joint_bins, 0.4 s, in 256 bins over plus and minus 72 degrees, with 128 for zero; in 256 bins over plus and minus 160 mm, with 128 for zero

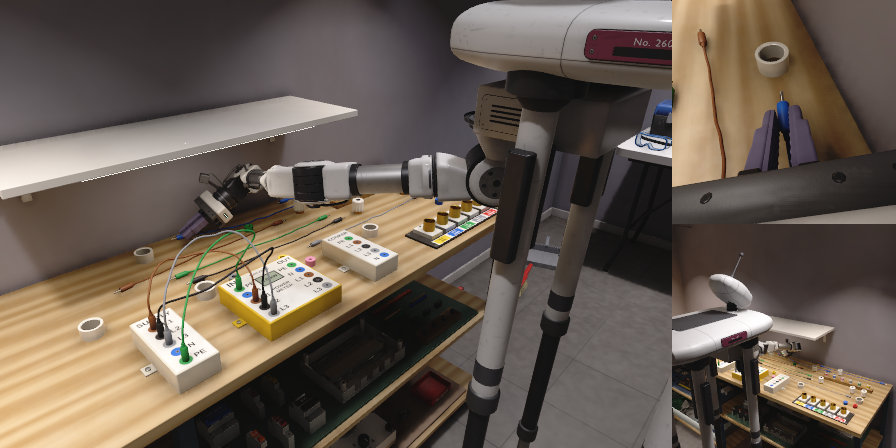R joints -35 83 105 50 145 86 -115, 930 305 39, 16 84 -52, 98 -11 14, 12. Torso joints 675. Base. Camera -162 810 611, 64 -63 -43, -70 -71 0

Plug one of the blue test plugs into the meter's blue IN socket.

127 133 146 126 139 123 83 0 128 128 128 128
